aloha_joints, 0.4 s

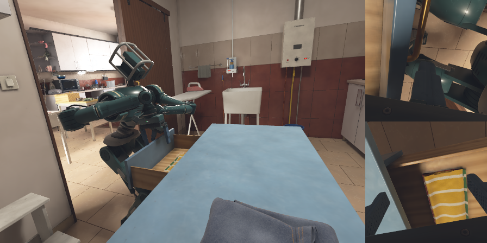R joints 93 76 -80 120 -90 93 -46, 404 -330 879, 17 1 -99, -99 -1 -17, 110. L joints 71 6 -88 119 94 -91 23, 178 -38 766, -37 2 -93, -93 -1 37, 0. Torso joints 244. Base. Camera 848 -990 1172, -41 88 -25, 91 40 -8
[1.248, 0.108, -1.544, 2.074, 1.643, -1.592, 0.404, 0.00, 1.621, 1.319, -1.404, 2.088, -1.564, 1.627, -0.810, 1.00, 0.244, 0.000, 0.000, 0.000]

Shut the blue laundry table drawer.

[1.262, 0.114, -1.539, 2.053, 1.634, -1.601, 0.376, 0.00, 1.621, 1.319, -1.404, 2.088, -1.564, 1.627, -0.810, 1.00, 0.244, 0.000, 0.000, 0.000]
